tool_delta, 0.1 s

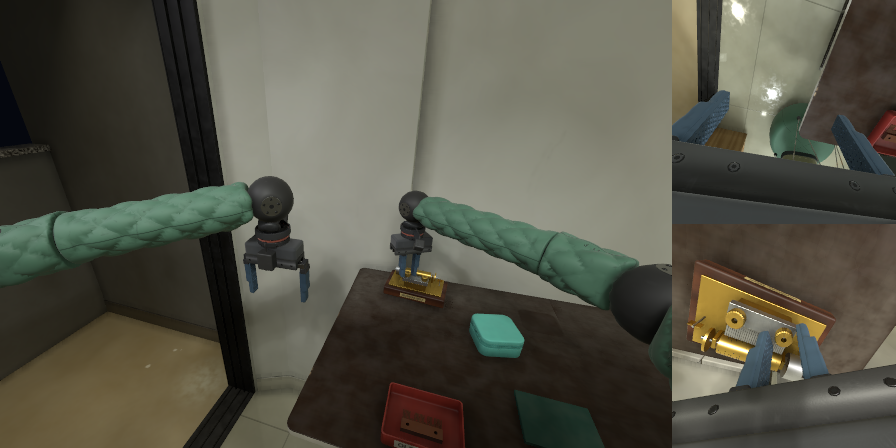R 217 495 782, 0 100 0, -98 0 -21, 27. L -125 394 547, 0 100 0, 96 0 -28, 110. Camera 1329, 0 40 92, 100 0 0

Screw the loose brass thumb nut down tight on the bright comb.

R500500501500500542484
